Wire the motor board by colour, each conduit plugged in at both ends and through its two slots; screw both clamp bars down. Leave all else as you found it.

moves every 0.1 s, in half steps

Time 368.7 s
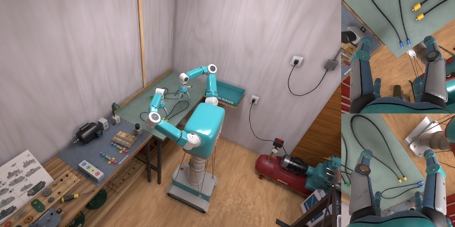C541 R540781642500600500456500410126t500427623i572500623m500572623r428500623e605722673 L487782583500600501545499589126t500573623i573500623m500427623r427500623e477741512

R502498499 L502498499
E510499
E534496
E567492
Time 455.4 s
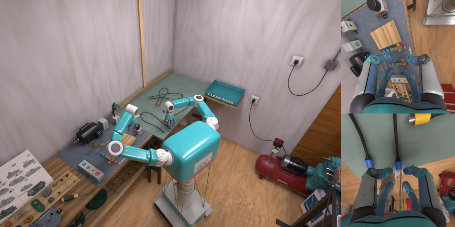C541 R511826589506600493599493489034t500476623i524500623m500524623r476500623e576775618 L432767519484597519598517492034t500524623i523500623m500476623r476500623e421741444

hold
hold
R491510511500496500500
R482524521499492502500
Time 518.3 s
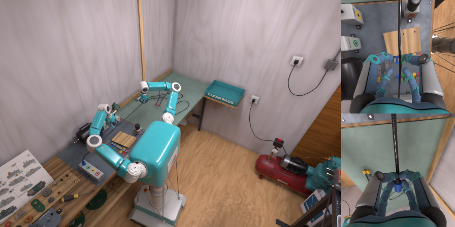C541 R448777612492596528490471595014t500490622i511500622m500517624r482500624e519744621 L394785544516596521597481513035t500524623i524500623m500476623r476500623e385748462

L519514509492492508500
L509518505497496503500
L503518501498498501500
L504514498
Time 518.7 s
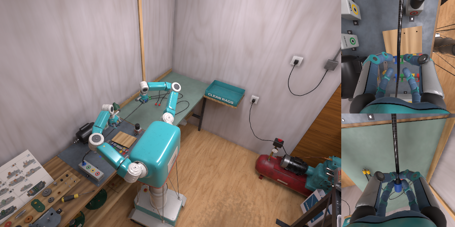C541 R448777612492596528490471595014t500490622i511500622m500517624r482500624e519744621 L397789545512598518597485518035t500524623i524500623m500476623r476500623e387748464

L504510498
L502504499
hold
hold
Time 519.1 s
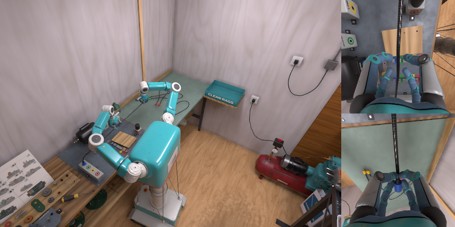C541 R448777612492596528490471595014t500490622i511500622m500517624r482500624e519744621 L397791545512598518597485518035t500524623i524500623m500476623r476500623e387749464

L503498501t500496500i496500500m500505500r504500500
L502500499t500488500i488500500m500512500r512500500
L502500499t500491500i492500500m500508500r508500500
Lt500495498i493500497m500508497r507500497
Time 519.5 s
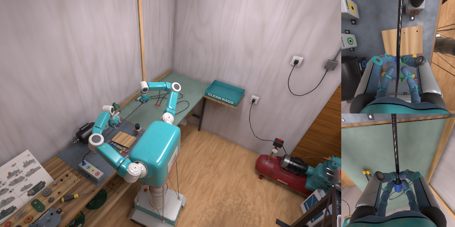C541 R448777612492596528490471595014t500490622i511500622m500517624r482500624e519744621 L397791545512598518597485518019t500516623i517500624m500483624r483500623e386750464

Lt500497500i496500500m500504500r503500500
Lt500497499i496500499m500505498r504500499
Lt500493498i492500497m500509496r508500497
Lt500498500i498500500m500502500r502500500
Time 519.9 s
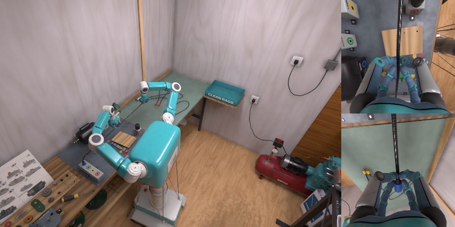C541 R448777612492596528490471595014t500490622i511500622m500517624r482500624e519744621 L397791545512598518597485518012t500513623i513500623m500487622r487500622e386750464

Lt500498499i496500499m500504499r503500499
Lt500494497i491500496m500509496r508500496
Lt500492496i488500494m500512494r511500494
Lt500495497i492500496m500508496r508500496
Lt500501499i500500499m500500499r500500499
Lt500505501i505500501m500495501r495500501
Lt500506501i506500501m500494501r494500501
Lt500506501i507500501m500493501
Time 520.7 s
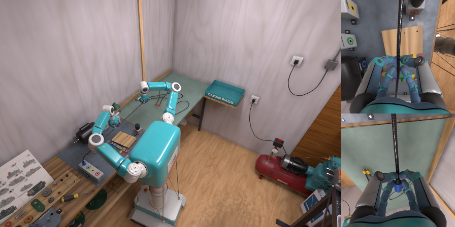C541 R448777612492596528490471595014t500490622i511500622m500517624r482500624e519744621 L397791545512598518597485518019t500517623i516500623m500484623r484500623e386750464

Lr496500501
Lt500501500i502500500m500498500r499500500
L502496499t500499500
L502492499t500499500i499500500m500501500
L501488497t500496500i496500500m500504500r504500500
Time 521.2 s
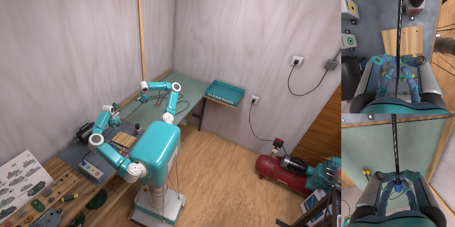C541 R448777612492596528490471595014t500490622i511500622m500517624r482500624e519744621 L397791545512598518597485518023t500518623i519500623m500481623r482500623e387749464

L501490497t500495500i495500500m500505500
L502494499t500495500i495500500m500505500r505500500
Lt500499499i498500499m500502499r502500499
Lt500496498i493500497m500507497r507500497
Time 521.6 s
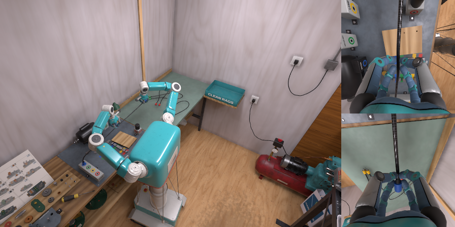C541 R448777612492596528490471595014t500490622i511500622m500517624r482500624e519744621 L397789545512598518597485518014t500513623i514500623m500486623r486500623e387749464

Lt500499500i498500500m500502500r502500500
Lt500497499i495500498m500505498r504500498
Lt500494497i492500496m500508496r507500496
Lt500491495i487500493m500513493r513500493
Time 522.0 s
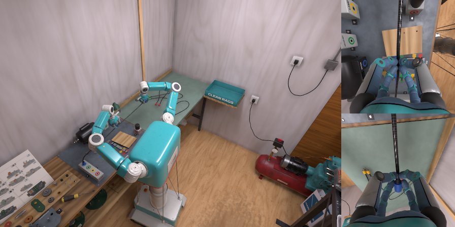C541 R448777612492596528490471595014t500490622i511500622m500517624r482500624e519744621 L397789545512598518597485518006t500510621i509500621m500491621r490500621e387749464

Lr511500494
Li492500495m500509495r508500496
Lt500505503i506500503m500495503r494500504
Lt500502501i500500501m500500501r499500501
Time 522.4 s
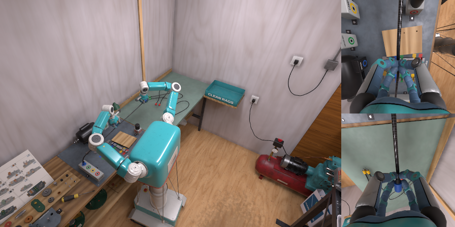C541 R448777612492596528490471595014t500490622i511500622m500517624r482500624e519744621 L397789545512598518597485518002t500508621i507500620m500493621r493500620e387749464

Lt500497499i494500498m500506497r505500498
Lt500502502i503500502m500497502r497500502
Lt500507502i509500502m500492502r492500502
Lt500509502i510500502m500489502r489500502
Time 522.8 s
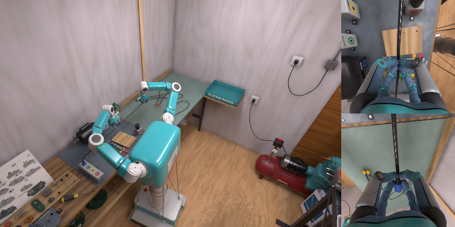C541 R448777612492596528490471595014t500490622i511500622m500517624r482500624e519744621 L397789545512598518597485518005t500510622i508500622m500491622r491500622e387749464

L502498499m500492501r492500501
Lt500503500m500496500
Li502500500
hold
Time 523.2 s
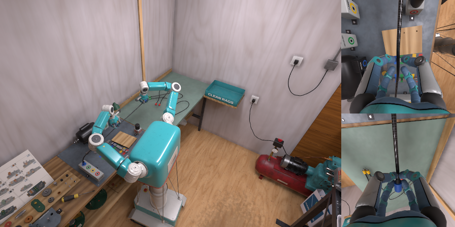C541 R448777612492596528490471595014t500490622i511500622m500517624r482500624e519744621 L397790545512598518597485518022t500518623i517500623m500482623r482500623e387749464

L503498501
L503502501
L503506501
L503504501
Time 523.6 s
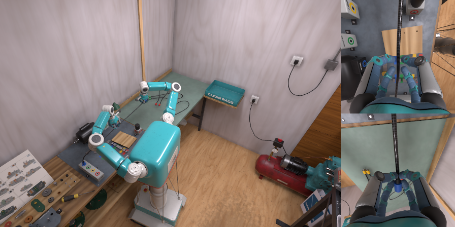C541 R448777612492596528490471595014t500490622i511500622m500517624r482500624e519744621 L397791545512598518597485518022t500518623i518500623m500482623r482500623e387749464

L503500501
Lt500495500i496500500m500504500r504500500
L502498499i495500500m500505500r505500500
Lt500495500m500505500r505500500
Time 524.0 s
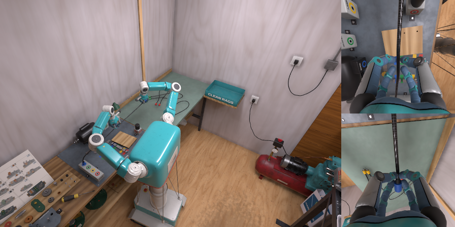C541 R448777612492596528490471595014t500490622i511500622m500517624r482500624e519744621 L397791545512598518597485518016t500514623i516500623m500485623r484500623e387750464

L502498499t500497499i497500499m500504499r504500499
Lt500493497i491500496m500509496r509500496
Lt500489494i485500492m500514492r514500492
Lt500489494i484500492m500515492r515500492
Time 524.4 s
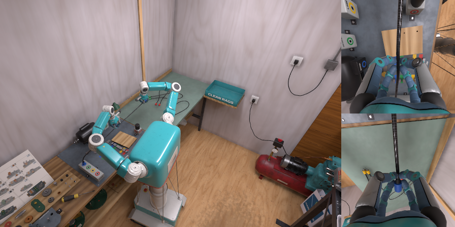C541 R448777612492596528490471595014t500490622i511500622m500517624r482500624e519744621 L397791545512598518597485518011t500512623i513500623m500488623r488500622e386750464

hold
hold
R494502492 L495506493500514500500
R486510482 L489516485496532500500
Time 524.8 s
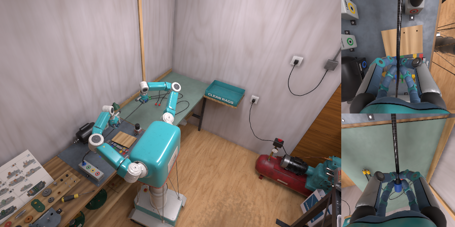C541 R448777612492596528490471595014t500490622i511500622m500517624r482500624e518744621 L397791545512598518597485517010t500512623i512500622m500489622r489500622e386750464

R474520474498500496500 L482528477490550498500
R467528468e456482499 L476540473485562495500
R461534464498498496500 L470552469480566493500
R455536460498498496500 L470560465478560494500
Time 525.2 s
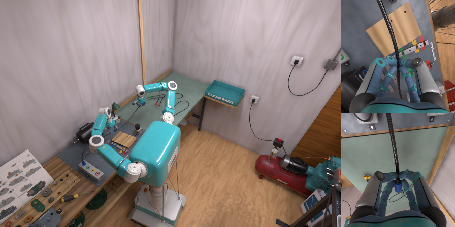C541 R441783605494596528489472595014t500490622i511500622m500517624r482500624e509741621 L391801538519598500595481474009t500512623i512500622m500489622r489500622e386757467

R452540457498500494500 L468564459480544498500
R448538454498498494500 L464564456481528501500
R449534452498498496500 L463562453483518501500
R450532449497500497500 L461556449483514501500
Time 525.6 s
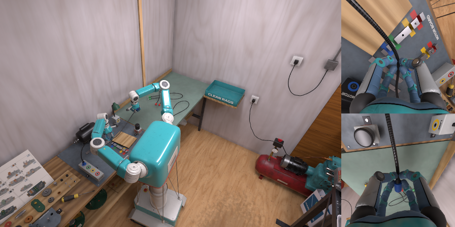C541 R429792595498596526487474596014t500490622i511500622m500517624r482500624e492739620 L383815529518596480585475454009t500512623i512500622m500489622r489500622e384765468

R450526449e425490477 L460546447485514500500
R452522448499500498500 L462536446487512499500
R459524450498498496500 L464522446492508501500
R466530456498498496500 L466510445496506502500
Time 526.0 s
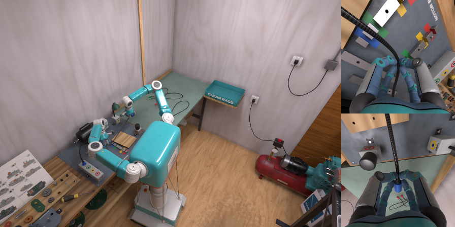C541 R419799584500597525486475596014t500490622i511500622m500517624r482500624e476738615 L374824517516594470581470450009t500512623i512500622m500489622r489500622e381769462

R472538460498498494500 L469502446
R476548463497498493500 L471500447501498502500
R478556468497498493500 L474500453506488504500
R481560469497498493500 L475502456512478508500e477492434
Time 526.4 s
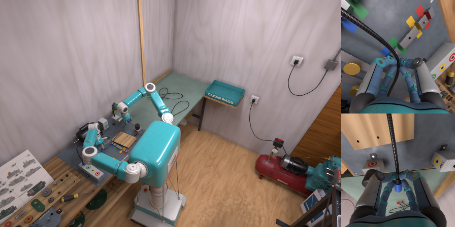C541 R413810576505597523483478596014t500490622i511500622m500517624r482500624e463742610 L368825506515595472583472452009t500512623i512500622m500489622r489500622e375769450

R484560472497498493500 L477508460518466512500e478488422
R485558476495498493500 L479514465522456517500e480496415
R490552480495498493500e468524485 L483518475524454520500
R492544486498500494500e470522485 L486520482522454521500
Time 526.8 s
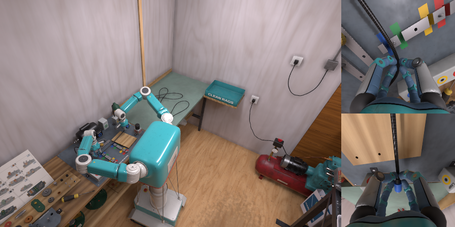C541 R409824570510597520480482596014t500490622i511500622m500517624r482500624e454749607 L362829499509599491596489476009t500512623i512500622m500489622r489500622e371768433

R494530490498500496500 L486514488516464517500
R497520493 L488510492509476511500
R498508496 L492504497503488507500
R501500497 L497500497502494504500
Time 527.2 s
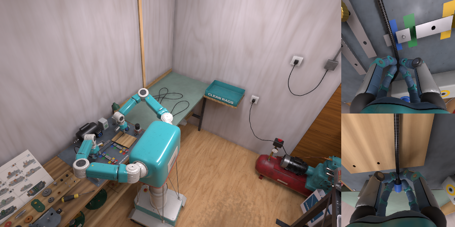C541 R408829568512597519480483597014t500490622i511500622m500517624r482500624e451752605 L360832498501600500600499495010t500512623i512500622m500489622r489500622e371768427

hold
L501496497500500500500
hold
hold
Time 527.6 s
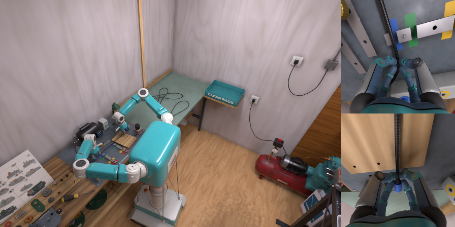C541 R408829568512597519480483597014t500490622i511500622m500517624r482500624e451752605 L359832497500600501600500496010t500512623i512500622m500489622r489500622e371768426

hold
R502498499
hold
hold
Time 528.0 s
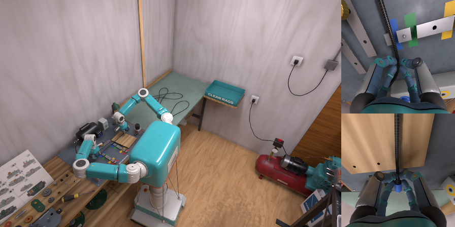C541 R408829568512597519480483597014t500490622i511500622m500517624r482500624e451752605 L359832497500600501600500496010t500512623i512500622m500489622r489500622e371768426

hold
hold
hold
R503500501 L504500498
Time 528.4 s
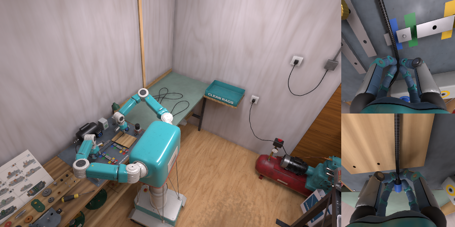C541 R408829568512597519480483597014t500490622i511500622m500517624r482500624e451752605 L359832497500600500600500496010t500512623i512500622m500489622r489500622e371768426

R501504502 L506504498
R501506502 L506508498
R502506499 L504508498
R502508499 L502508499
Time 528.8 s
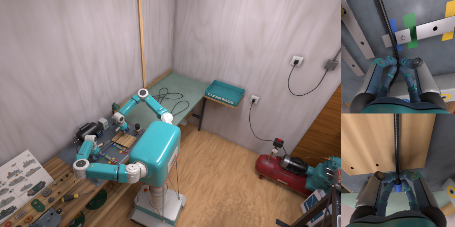C541 R408831568512597519480483597013t500490622i511500622m500517624r482500624e450753605 L360834497500600500600500496009t500512623i512500622m500489622r489500622e371769426

R502510499 L502510499
R502508499 L502510499
R502506499 L502506499
L502504499
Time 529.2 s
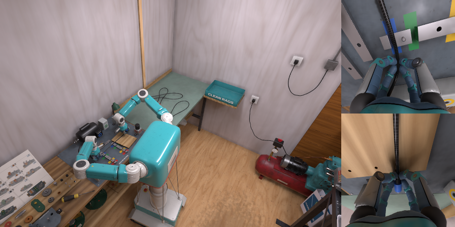C541 R408833568512597519480483597013t500490622i511500622m500517624r482500624e450754605 L360836497500600500600500496009t500512623i512500622m500489622r489500622e371770426

R502500499
R502500499
hold
hold
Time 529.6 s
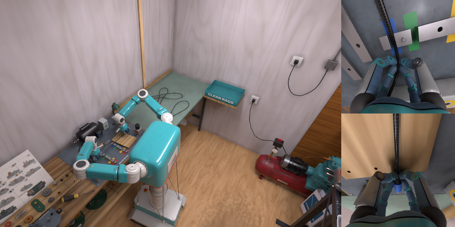C541 R408834568512597519480483597013t500490622i511500622m500517624r482500624e450755605 L360837497500600500600500496009t500512623i512500622m500489622r489500622e371771427

hold
R499498498 L494498507500518500500
L488498512500538500500
R501498497 L488500514500546500500
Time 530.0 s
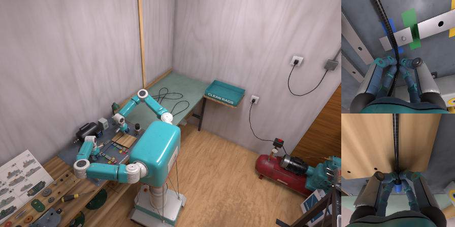C541 R408834568512597519480483597013t500490622i511500622m500517624r482500624e450755605 L359837498500600500599500486009t500512623i512500622m500489622r489500622e371771428

R501498497 L490500513500546500500
L492500512500548500500
R499498498 L493500509500548500500i487500493m500513493r512500493
L496498506500536500500t500495497i492500496m500507496r507500496
